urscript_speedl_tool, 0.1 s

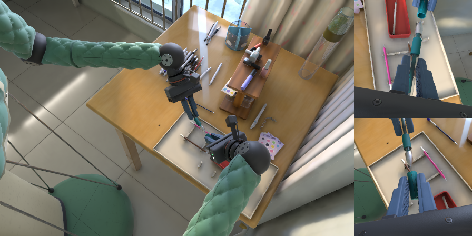R 122 768 353, -36 72 59, 86 0 52, 14. L 66 778 446, 36 71 -61, -86 0 -51, 11. Base. Camera 1682, 1 87 49, 100 -2 0

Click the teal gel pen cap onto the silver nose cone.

speedl(in_tool([0.048, -0.001, 0.054, 0.00, 0.00, 0.00]), a=5) # right
rq_move(254) # right
speedl(in_tool([0.002, 0.001, 0.002, 0.00, 0.00, 0.00]), a=5) # left
rq_move(255) # left
set_base([0.000, 0.000, 0.00])
